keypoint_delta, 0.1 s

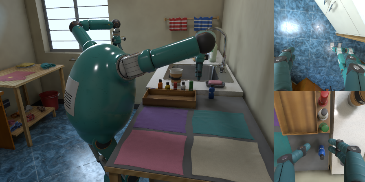R 361 381 1253, -1 100 0, 24 0 97, 48, tips 0 -33 146, 12 32 147, -12 32 146. L -164 318 1719, 0 100 0, 54 0 -84, 126, tips 0 75 145, 12 -74 147, -12 -74 147. Base. Camera 524, -1 35 94, 100 4 0

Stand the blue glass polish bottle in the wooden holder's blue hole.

R535505493500500496502500505t500500500i500500500m500500500 L500500500 B500500500
